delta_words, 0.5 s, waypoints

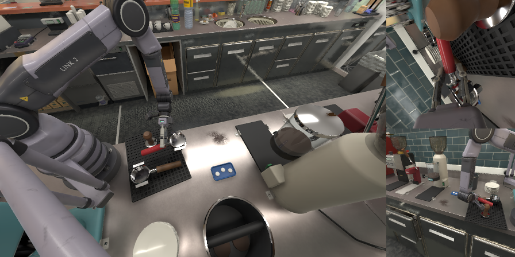R -121 468 264, 0 51 -86, 11 85 51, 24. Camera 557, 0 81 59, 100 0 0

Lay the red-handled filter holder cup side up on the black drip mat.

R left 29 down 36 near 8 cw 5 close 24
